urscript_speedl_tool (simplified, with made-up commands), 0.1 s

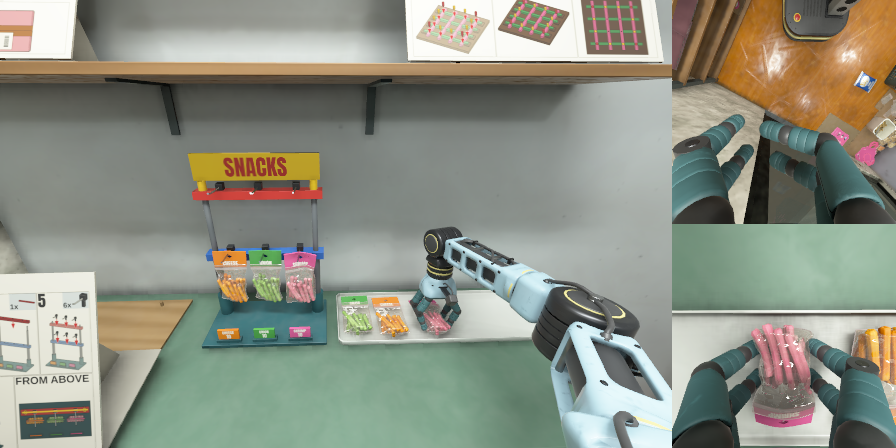R 255 524 554, 1 99 -11, -100 0 -4, 43, tips 18 -29 131, 19 30 132, -19 29 131, -19 -29 131. L -571 340 -179, 6 100 -8, 55 -10 -83, 18, tips 19 -15 116, 19 -49 131, -19 -43 131, -19 -7 118. Base. Head -34 24. Camera 548, 0 41 91, 100 0 0

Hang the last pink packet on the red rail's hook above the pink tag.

right: speedl(in_tool([0.015, 0.001, -0.143, 0.01, -0.07, 0.00]), a=5)
right: rq_move(164)
right: set_thumb([0.000, 0.000, 0.000])
right: set_index([0.000, 0.000, 0.000])
right: set_middle([0.000, 0.000, 0.000])
right: set_ring([0.000, 0.000, 0.000])
left: speedl(in_tool([0.000, 0.000, 0.000, 0.00, 0.00, 0.00]), a=5)
left: rq_move(214)
left: set_thumb([0.000, 0.000, 0.000])
left: set_index([0.000, 0.000, 0.000])
left: set_middle([0.000, 0.000, 0.000])
left: set_ring([0.000, 0.000, 0.000])
set_base([0.000, 0.000, 0.00])
set_head([0.00, 0.00])
